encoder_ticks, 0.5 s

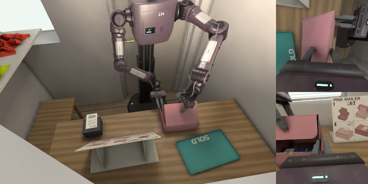R joints 17 11 -92 69 82 -26 32, 480 -42 111, 98 -10 -16, -10 -99 3, 15. L joints 88 15 -114 64 -61 21 48, 549 69 168, -12 -20 -97, -99 9 10, 58. Torso joints 877. Base. Camera 1022 -293 946, -65 11 -75, 22 98 -4
2244,2176,1006,2837,2980,1752,2411,15,3045,2224,748,2777,1350,2286,2591,58,877,0,0,2048

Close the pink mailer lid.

2122,2398,1129,3101,2882,1832,2175,17,3039,2259,751,2842,1392,2214,2601,56,876,0,0,2048
